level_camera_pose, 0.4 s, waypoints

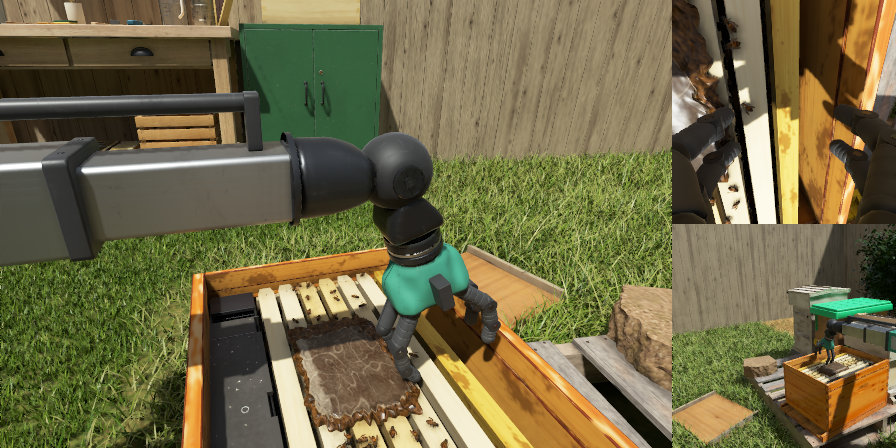R 135 340 392, 32 94 10, 90 -34 27, 89, tips 19 -52 147, 18 53 147, -18 53 147, -18 -51 147. Camera 785, 0 41 91, 100 0 0
R534585348532594510590466527089t500500500i500500500m500500500r500500500

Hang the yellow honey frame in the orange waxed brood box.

R531577347555582517578443524091t500498500i500501500m500501500r500499500
